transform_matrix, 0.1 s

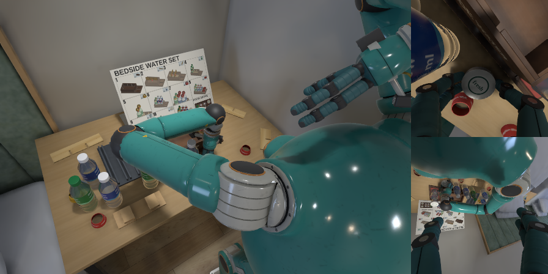R 107 92 525, 33 54 -78, -59 76 28, 126, tips 0 -75 146, 12 74 147, -12 74 147. L 379 118 24, 1 0 -100, 81 -58 1, 51, tips 0 34 145, 12 -33 147, -12 -35 147. Base. Camera -110 411 775, 58 -32 -75, -39 -92 9
right matrix: -0.739 -0.590 0.326 0.107 -0.367 0.757 0.540 0.092 -0.565 0.279 -0.776 0.525; gripper: 0.126; thumb: 0.000 -0.075 0.146; index: 0.012 0.074 0.147; middle: -0.012 0.074 0.147
left matrix: 0.581 0.814 0.005 0.379 0.814 -0.581 -0.004 0.118 0.000 0.006 -1.000 0.024; gripper: 0.051; thumb: 0.000 0.034 0.145; index: 0.012 -0.033 0.147; middle: -0.012 -0.035 0.147
base: 0.000 0.000 0.000

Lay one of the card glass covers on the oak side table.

right matrix: -0.739 -0.590 0.325 0.107 -0.367 0.757 0.540 0.092 -0.565 0.280 -0.776 0.525
left matrix: 0.581 0.814 0.007 0.379 0.814 -0.581 -0.004 0.118 0.001 0.008 -1.000 0.016; gripper: 0.036; thumb: 0.000 0.024 0.143; index: 0.012 -0.025 0.145; middle: -0.012 -0.026 0.146
